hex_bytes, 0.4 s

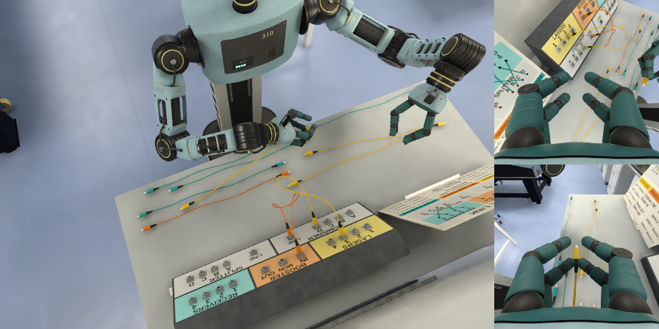R 152 886 497, 79 47 39, 43 1 -90, 14, tips 19 -15 131, 19 15 131, -19 9 129, -19 -10 129. L 371 776 410, -44 71 -56, -78 0 62, 20, tips 19 18 131, 19 -18 131, -19 -18 131, -19 18 131. Base. Camera 1075, -3 92 39, 100 3 0

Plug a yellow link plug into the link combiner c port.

AB2A217023A254AB54E05800800800800800800800800800800800800800800800800800800D20800800800800800800800800800800800800800800800
